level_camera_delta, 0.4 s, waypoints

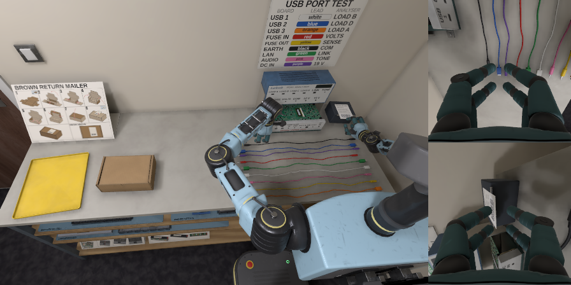R 767 919 834, 1 38 93, -1 93 -38, 23, tips 18 -20 130, 19 19 130, -19 19 130, -19 -19 130. L 238 850 668, -1 99 12, 4 12 -99, 12, tips 19 14 131, 19 -14 131, -19 -14 131, -19 14 131. Base. Camera 1849, 2 80 60, 100 -3 0

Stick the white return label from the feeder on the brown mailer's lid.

R499502532500500500492t500502500i500497500m500498501r500503500 L500500500500500500499i500500500m500500500r500500500 B500500500
